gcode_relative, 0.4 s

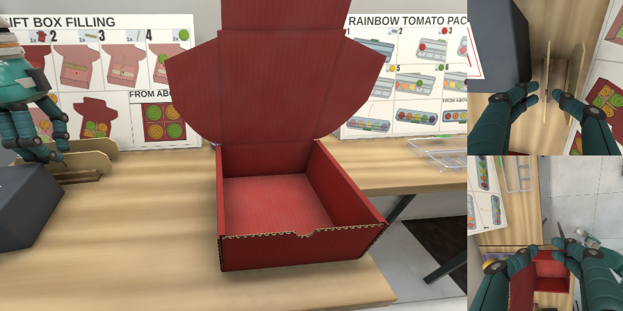R 496 -187 252, 9 5 -99, -90 -42 -10, 20, tips 0 -19 146, 12 18 147, -12 18 147. L 342 426 74, -6 -4 -100, 87 49 -7, 20, tips 0 19 146, 12 -17 148, -12 -18 146. Base. Head 20 37. Camera 189 30 272, 75 27 -61, 34 -94 0

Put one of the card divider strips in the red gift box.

T1 G91 G1 X0.0 Y0.0 Z0.0 A0.0 B0.0 C0.0 S20.0
T2 G91 G1 X11.0 Y-18.1 Z7.2 A0.0 B0.0 C0.0 S20.4
T2 M100 (index) 0.0 0.1 -1.6
